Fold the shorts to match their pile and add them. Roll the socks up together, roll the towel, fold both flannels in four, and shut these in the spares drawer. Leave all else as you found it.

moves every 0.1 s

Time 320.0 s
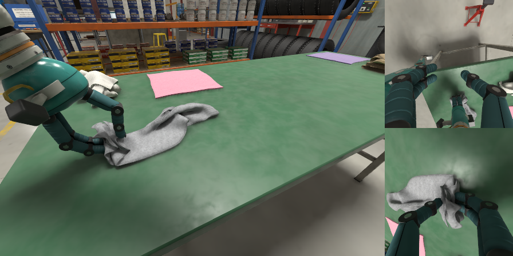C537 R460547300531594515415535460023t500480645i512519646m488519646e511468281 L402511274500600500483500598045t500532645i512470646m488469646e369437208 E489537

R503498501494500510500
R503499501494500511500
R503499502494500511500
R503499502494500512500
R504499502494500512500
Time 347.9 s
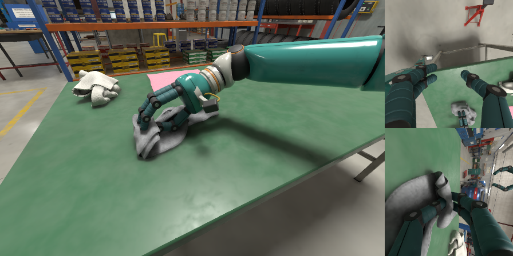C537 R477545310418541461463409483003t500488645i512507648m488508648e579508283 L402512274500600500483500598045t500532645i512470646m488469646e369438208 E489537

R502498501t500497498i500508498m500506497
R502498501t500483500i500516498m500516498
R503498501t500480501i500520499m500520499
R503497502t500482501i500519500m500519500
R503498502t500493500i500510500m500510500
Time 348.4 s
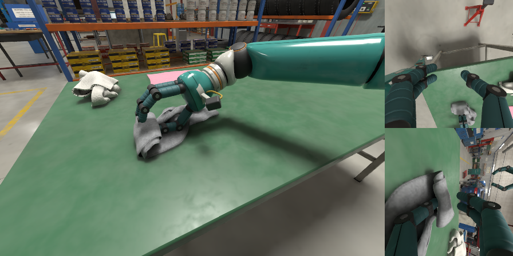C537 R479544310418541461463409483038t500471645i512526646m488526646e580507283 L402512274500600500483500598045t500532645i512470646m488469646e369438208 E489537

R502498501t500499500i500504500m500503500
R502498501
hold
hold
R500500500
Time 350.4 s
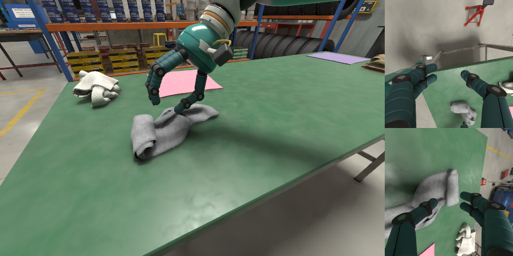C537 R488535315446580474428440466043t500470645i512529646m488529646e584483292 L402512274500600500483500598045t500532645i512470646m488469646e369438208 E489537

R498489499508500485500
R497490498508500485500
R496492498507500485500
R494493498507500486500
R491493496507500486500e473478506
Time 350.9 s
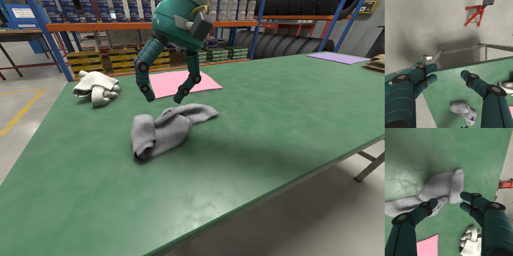C537 R486530314470594486415467459043t500470645i512529646m488529646e574471296 L402512274500600500483500598045t500532645i512470646m488469646e369438208 E489537

R489493494507500487500e470478505
R487494494506500487500
R486495493506499488500
R486496493506499489500
R487497493505500489500
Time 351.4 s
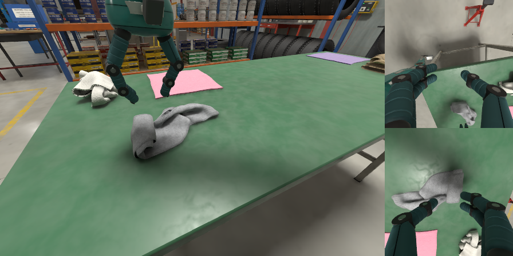C537 R479527310493600497410493457043t500470645i512529646m488529646e557461297 L402512274500600500483500598045t500532645i512470646m488469646e369438208 E489537

R488497495504500491500
R493498497503500495500
hold
hold
R497504498500500499500
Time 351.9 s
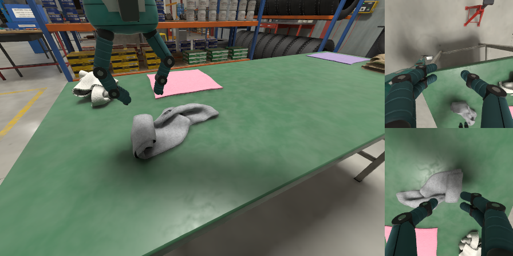C537 R477527309500600501410500457043t500470645i512529646m488529646e549459297 L402512274500600500483500598045t500532645i512470646m488469646e369438208 E489537

R492509496501501497500
R490511495502501496500
R491511495502501496500
R492513496502501496500
R492515496502501496500
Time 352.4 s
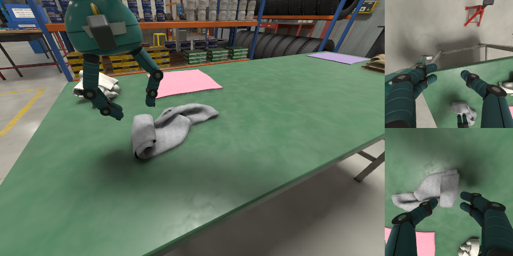C537 R472533307508600503409508459043t500470645i512529646m488529646e541462295 L402512274500600500483500598045t500532645i512470646m488469646e369438208 E489537

R493515496502500496500
R495515497502500496500
R497516498502501497500
R498516499502501498500
R499516500
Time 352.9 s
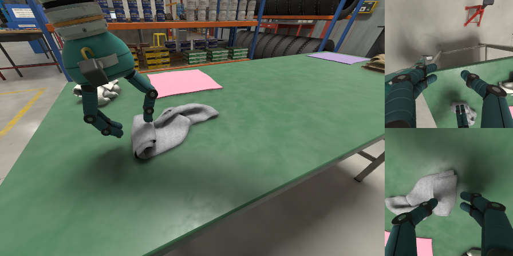C537 R470542306514599507410515460043t500470645i512529646m488529646e533466293 L402512274500600500483500598045t500532645i512470646m488469646e369438208 E489537

R500516500500500499500e496506499
R500516500e497506499
R500514500e498507499
R500512500
R500512500
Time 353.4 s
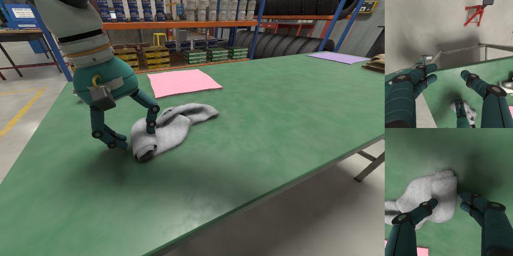C537 R470550306515599506410516460043t500470645i512529646m488529646e532470292 L402511274500600500483500598045t500532645i512470646m488469646e369437208 E489537

hold
hold
R500501499
hold
R500501500t500503500i500497500m500497500
R501501501t500504500i500496500m500496500
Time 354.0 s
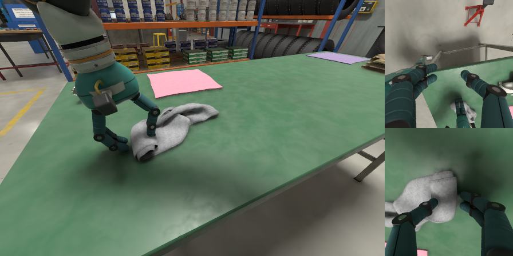C537 R470551306515599507410516460040t500471645i512528646m488528646e531471292 L402512274500600500483500598045t500532645i512470646m488469646e369438208 E489537

R502501501501500499500m500496500
R503501501501500498500t500504500i500496500m500496500
R502500501501500497500t500504500i500496500m500496500
R502500501501500497500t500504500i500496500m500496500
R503501501501500497500t500504500i500496500m500496500
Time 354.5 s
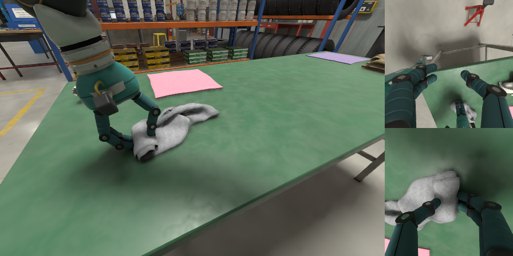C537 R472551307519598508411521460029t500476645i512523646m488522646e530471292 L402512274500600500483500598045t500532645i512470646m488469646e369437208 E489537

R503501502502500497500t500504500i500496500m500496500
R502500502502500496500i500496500m500496500
R502500501502500495500t500503501i500496501m500496501
R502501501503500494500t500503500i500496500m500496500
R502501501503500495500t500504500i500495500m500495500
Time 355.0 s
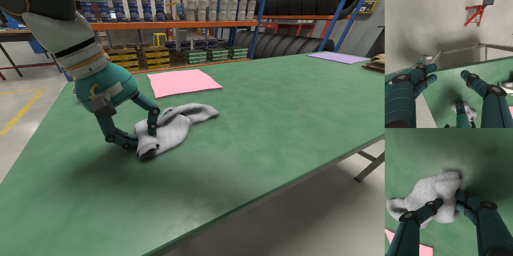C537 R473551307528595513413531462020t500481645i512518647m488518647e526471290 L402512274500600500483500598045t500532645i512470646m488469646e369437208 E489537

R503500501502500495500t500505500i500494500m500494500
hold
Rt500505500i500495500m500494500
R500501500t500506499i500494499m500493499
Rt500502499i500493499m500493499
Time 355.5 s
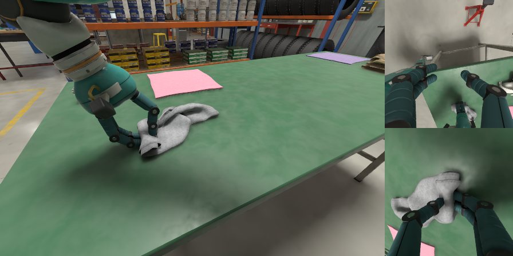C537 R474551308531594514414534462013t500483646i512514647m488513648e524471289 L402511274500600500483500598045t500532645i512470646m488469646e369437208 E489537

Ri500493499m500493499
Ri500493499m500493499
Rt500502499i500493499m500493499
Ri500493499m500492499
Rt500503499i500493499m500492499
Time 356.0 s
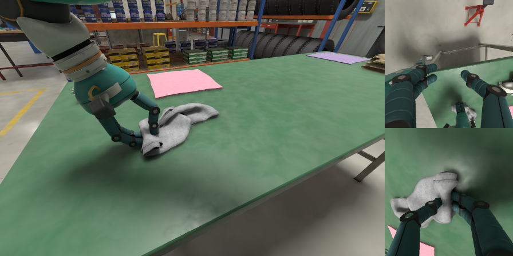C537 R474551308531594514414534462013t500479647i512509648m488509648e524471289 L402512274500600500483500598045t500532645i512470646m488469646e369437208 E489537

Rt500503499i500492499m500492499
Ri500492499m500492498
Rt500506498i500495498m500494497
Rt500517494i500489494m500488494
Rt500526489i500483490m500482490
R501499500499500504500t500529487i500480489m500479489
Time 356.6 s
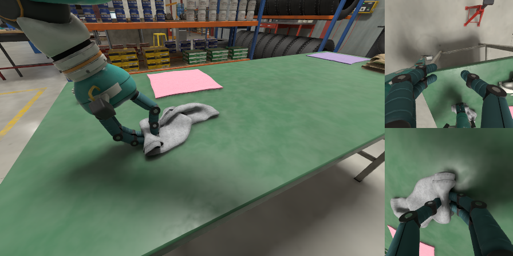C537 R474551308531594514414534462009t500479646i512505647m488505648e524471289 L402512274500600500483500598045t500532645i512470646m488469646e369437208 E489537

R502497501497499507500
R502496502495499509500
R502496501495500510500
R502496502495500510500
R502496502495500511500
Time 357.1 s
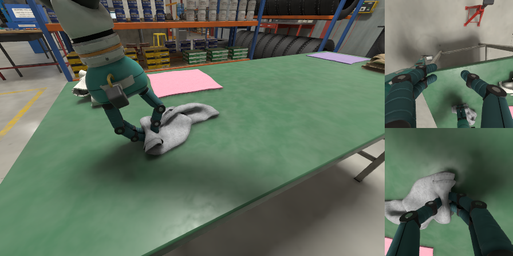C537 R474549308515599507410516459008t500480646i512505647m488505647e536470294 L402511274500600500483500598045t500532645i512470646m488469646e369437208 E489537

R503496502494500512500e527499507
R504495502494499512500
R504496502494499512500
R504497502493499513500
R503496503493499513500
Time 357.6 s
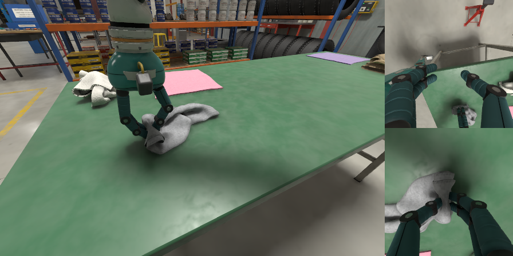C537 R476547309491600496410490458008t500481646i512505647m488506648e551472297 L402512274500600500483500598045t500532645i512470646m488469646e369438208 E489537

R503497503494500513500
R504497502493500514500
R505497503493499514500
R505497503493498513500
R505497503492498513500
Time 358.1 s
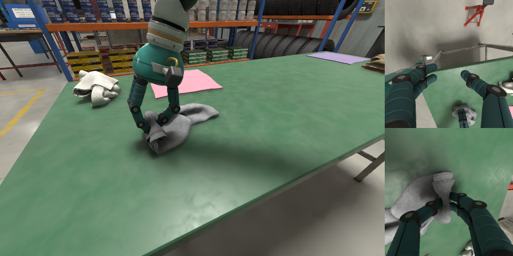C537 R478545310467593484417463459008t500481645i512506648m488506648e566478296 L402512274500600500483500598045t500532645i512470646m488469646e369438208 E489537

R506497504492499514500
R506498504493499514500
R506499505493499514500e517515494
R506499505493499513500
R506499505493499513500
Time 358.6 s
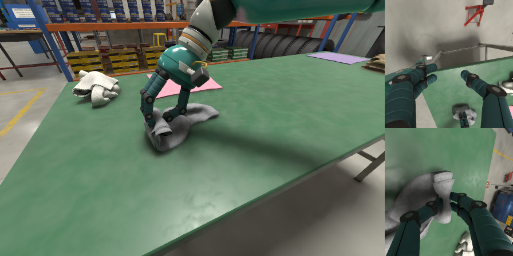C537 R480543312445578471431438464007t500482645i512506648m488506648e576487293 L402512274500600500483500598045t500532645i512470646m488469646e369438208 E489537

R506500505493499513500
R506501504493499512500
R506502504493499512500t500524489
R506503504494499512500
R506504504494499511500
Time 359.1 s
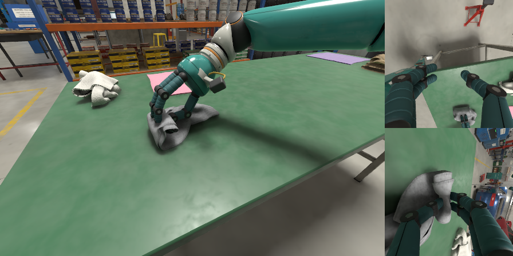C537 R484543315429559461448420471007t500482645i512506648m488506648e579498288 L402512274500600500483500598045t500532645i512470646m488469646e369438208 E489537

R506504505494499510500
R506504505494499510500
R506504504495499509500
R505505503496499507500
R503502502497500505500
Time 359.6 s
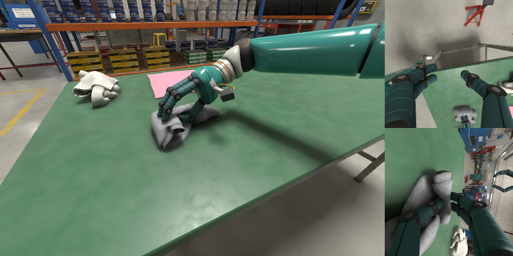C537 R487545317421542455464409479007t500483645i512506648m488506648e577505286 L402512274500600500483500598045t500532645i512470646m488469646e369438208 E489537

R500501501499500502500
hold
R500500500
hold
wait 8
R501499501t500521491i500483491m500482490
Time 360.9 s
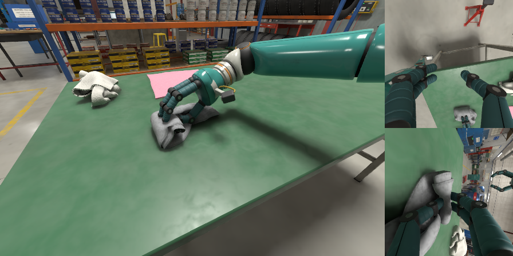C537 R487545317421541454465409479007t500483645i512506648m488506648e576506285 L402512274500600500483500598045t500532645i512470646m488469646e369438208 E489537

R502498501t500508496i500499496m500498495
R502498501t500493500i500516499m500515498
R503498501t500487501i500517499m500517499
R503498502t500485501i500521499m500522499
R502498502t500489501i500514500m500515500
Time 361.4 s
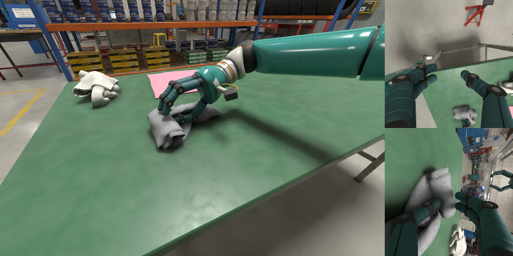C537 R488544318421541454465409479033t500473645i512523647m488522647e577505286 L402512274500600500483500598045t500532645i512470646m488469646e369438208 E489537

R502498502t500496500i500507500m500508500
R502498501t500500501i500501500m500502500
Rt500501500m500499500
R501500500t500501500
R500500500
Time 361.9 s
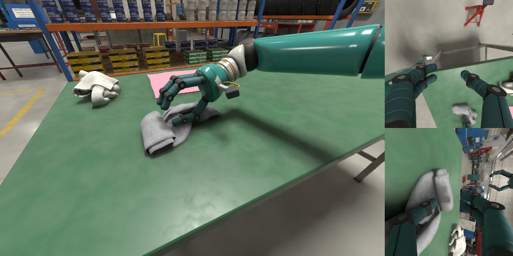C537 R489543318421541454465409479043t500469646i512529647m488529646e577505286 L402512274500600500483500598045t500532645i512470646m488469646e369438208 E489537

hold
hold
R506499504501500498500
R512498507502500496500e506489505
R514497508503500495500
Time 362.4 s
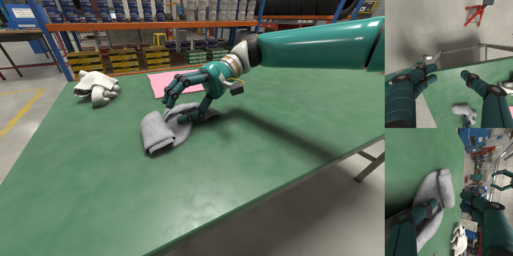C537 R493543320422545455461411478043t500470646i512529647m488529646e579502286 L402512274500600500483500598045t500532645i512470646m488469646e369438208 E489537

R513496508503500495500
R512496507503500494500
R509495506504500493500
R504494503505500492500
R501493500506500489500
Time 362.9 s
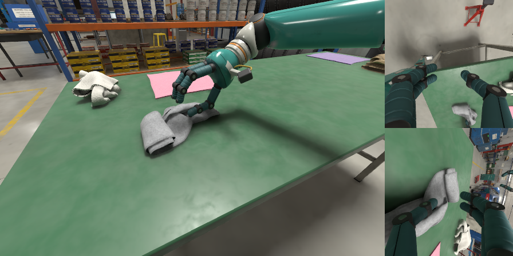C537 R497541323429558459450419471043t500470646i512529647m488529646e583496288 L402512274500600500483500598045t500532645i512470646m488469646e369438208 E489537

R500490500508500487500
R500488500509499486500
R499488500508500486500
R499487499508500486500
R499487499508500486500e496472508
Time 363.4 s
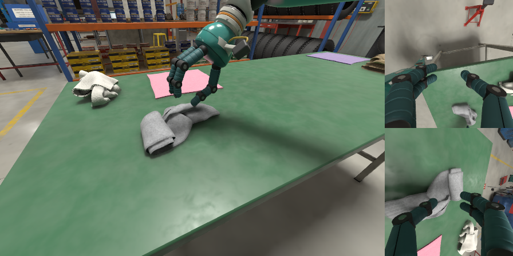C537 R497534323448580470431440460043t500470646i512529647m488529646e584484292 L402512274500600500483500598045t500532645i512470646m488469646e369438208 E489537

R499488500508500486500
R498491499509500486500
R496492498509499486500
R493492496508499486500
R491493495508500486500
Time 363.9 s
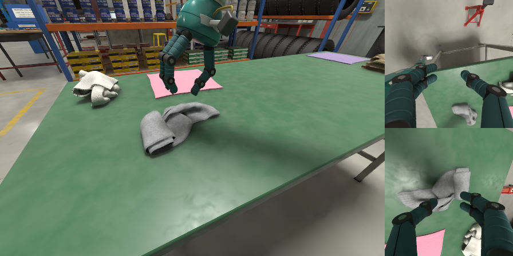C537 R495530322472595484418467452043t500470646i512529647m488529646e578471295 L402512274500600500483500598045t500532645i512470646m488469646e369438208 E489537

R489494493508500487500
R487495492507500488500
R487495492506500488500
R487495492506500489500
R487497493506500490500
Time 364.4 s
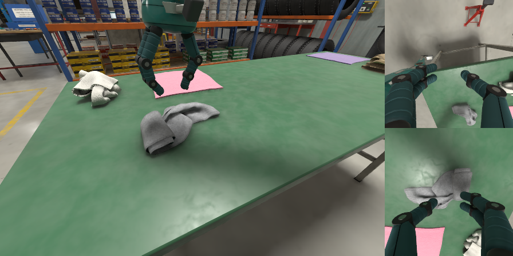C537 R489527318494600496414493450043t500470646i512529647m488529646e564463297 L402512274500600500483500598045t500532645i512470646m488469646e369438208 E489537

R489498493506500492500
R493498496503500495500
hold
hold
hold
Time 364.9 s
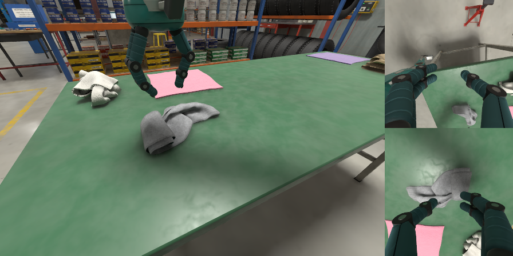C537 R486527317500600500413500450043t500470646i512529647m488529646e557461297 L402512274500600500483500598045t500532645i512470646m488469646e369437208 E489537

R502499499500496500500
R504497499500492500500
R505496500500490500500e506495500
R506496500500488500500e506494500
R506495500500488500500
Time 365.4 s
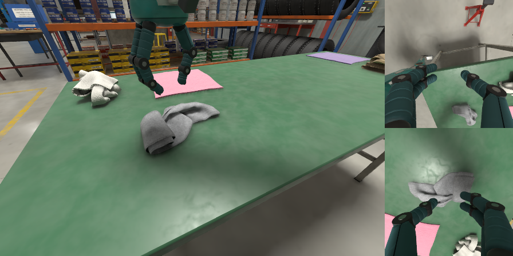C537 R489525317500600500423500436043t500470646i512529647m488529646e560459298 L402511274500600500483500598045t500532645i512470646m488469646e369437208 E489537

R506494500500488500500
R506494500500488500500
R505495500500488500500
R505496500499489500500
R504497500499491500500
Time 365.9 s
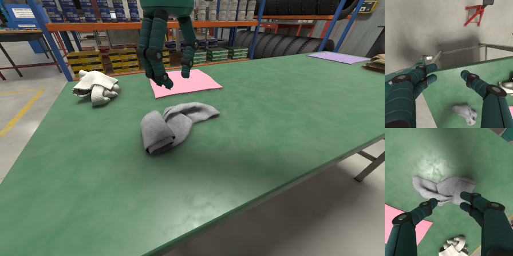C537 R492522317500600500439500421043t500470646i512529647m488529646e563458297 L402511274500600500483500598045t500532645i512470646m488469646e369437208 E489537

R502498500500495500500
R501499500
hold
hold
B500500501
B496504506
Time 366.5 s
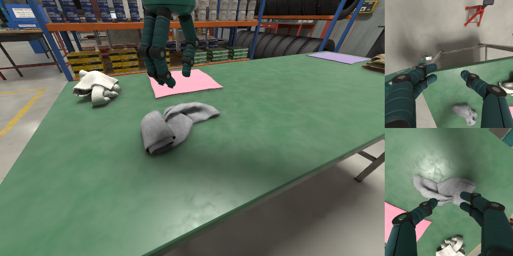C537 R492522317500600500442500419043t500470646i512529647m488529646e564458297 L402511274500600500483500598045t500532645i512470646m488469646e369437208 E488537

B489511516
B482519527
B476525536
B472528542
B470529545
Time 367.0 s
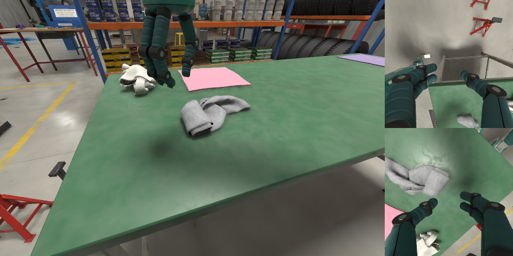C537 R492522317500600500442500419043t500470646i512529647m488529646e567458298 L402512274500600500483500598045t500532645i512470646m488469646e371437212 E489537

B471528544
B474525539
B479521531
B486515521
B494507510
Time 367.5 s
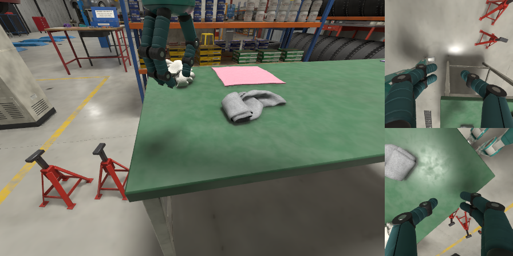C537 R492521317500600500441500419043t500470646i512529647m488529646e565458298 L402512274501600501483499598045t500532645i512470646m488469646e370438210 E489537

hold
hold
hold
hold
hold
